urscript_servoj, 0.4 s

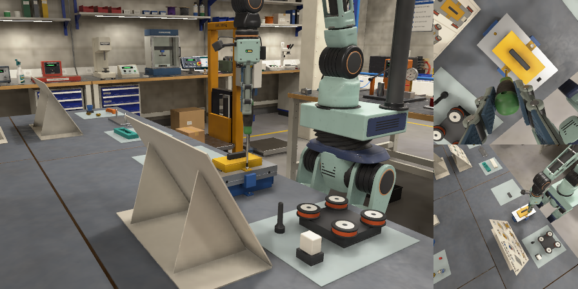R joints 0 8 0 119 0 53 29, 416 -2 265, 0 0 -100, -50 -87 0, 31. Torso joints 443. Base. Camera 1078 878 442, -52 -81 -26, -84 54 0
servoj([0.0003, 0.1416, -0.0070, 2.0695, 0.0056, 0.9301, 0.5073])
rq_move(198)
set_torso([0.443])
set_base([0.000, 0.000, 0.0000])

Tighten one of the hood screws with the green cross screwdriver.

servoj([-0.0784, 0.1392, -0.0925, 2.0802, 0.0102, 0.9290, 1.4050])
rq_move(255)
set_base([0.000, 0.000, 0.0001])
